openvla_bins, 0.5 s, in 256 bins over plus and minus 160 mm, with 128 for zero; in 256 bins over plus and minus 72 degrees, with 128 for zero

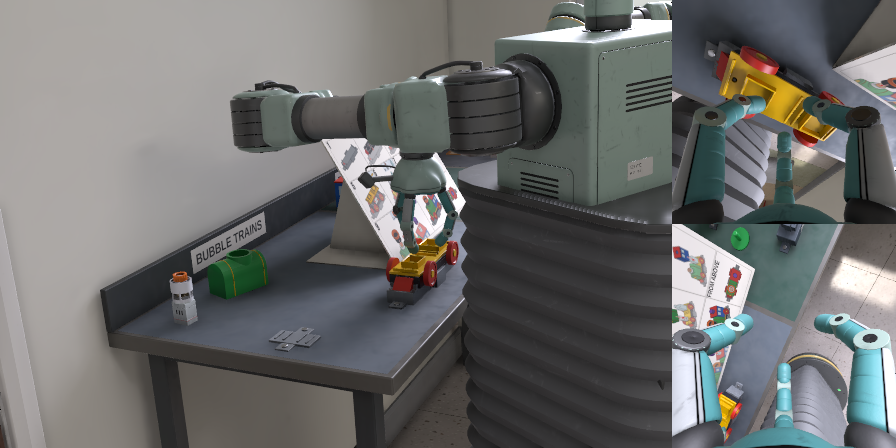R 398 -185 1770, -11 73 67, 80 47 -38, 74, tips 0 -45 147, 39 22 147, -39 22 146. L 148 27 1542, 7 96 29, -54 -21 82, 48, tips 0 32 146, 27 -16 147, -28 -16 147. Base. Camera 566, -7 -95 -29

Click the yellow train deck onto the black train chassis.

128 128 128 128 128 128 133 128 128 128 128 128 128 128 128 128 128 128 128 128 128 128 66 128 125 129 124 130 128 133 131 128 128 128 128
